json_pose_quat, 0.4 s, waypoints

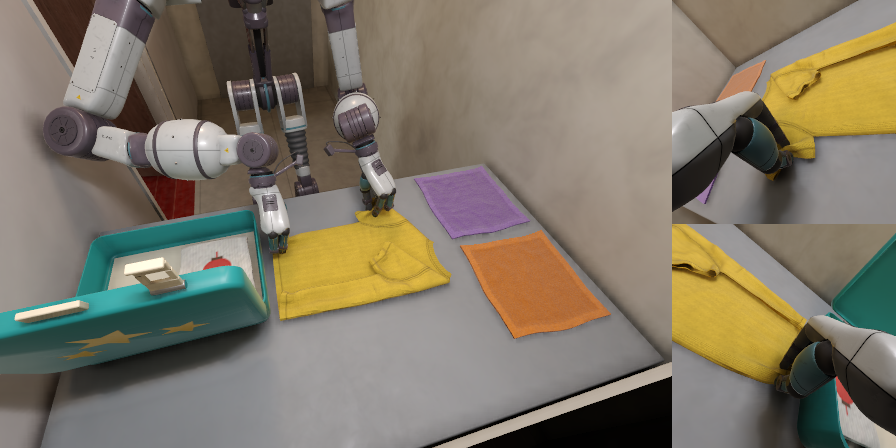R 572 -89 21, 0 -6 -100, 100 -8 0, 4, tips 22 40 153, 24 74 155, 9 54 93. L 529 203 22, 0 -1 -100, -91 -41 0, 0, tips 22 -41 153, 24 -68 156, 9 -54 92. Base. Camera 1086 -107 690, -61 21 -76, 31 95 2
{"right": {"position": [0.572, -0.089, 0.021], "rotation": [0.021, 0.733, 0.679, -0.019], "gripper": 0.004, "thumb": [0.022, 0.040, 0.153], "index": [0.024, 0.074, 0.155], "middle": [0.009, 0.054, 0.093]}, "left": {"position": [0.529, 0.203, 0.022], "rotation": [0.002, 0.839, -0.545, 0.002], "gripper": 0.000, "thumb": [0.022, -0.041, 0.153], "index": [0.024, -0.068, 0.156], "middle": [0.009, -0.054, 0.092]}, "base": [0.000, 0.000, 0.000]}

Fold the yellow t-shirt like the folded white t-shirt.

{"right": {"position": [0.576, -0.089, 0.018], "rotation": [0.017, 0.730, 0.683, -0.021], "gripper": 0.000, "thumb": [0.022, 0.047, 0.153], "index": [0.024, 0.068, 0.156]}, "left": {"position": [0.533, 0.204, 0.020], "rotation": [0.004, 0.838, -0.545, 0.000], "thumb": [0.022, -0.049, 0.153], "index": [0.025, -0.061, 0.154], "middle": [0.009, -0.053, 0.092]}}
